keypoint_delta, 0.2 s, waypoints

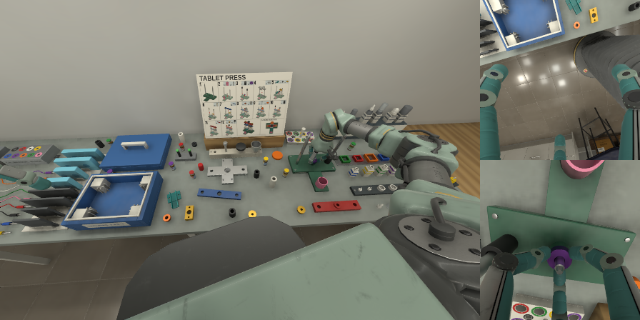R 375 630 511, 0 100 0, -96 0 28, 27, tips 0 -22 146, 19 11 146, -18 10 147. L -408 229 109, 0 100 0, 95 0 31, 142, tips 0 82 147, 71 -41 147, -71 -41 147. Base. Camera 680, 0 78 63, 100 0 0

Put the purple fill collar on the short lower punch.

R500499500504500499496500502t500498500i502501500m498501500 L500500500 B500500500
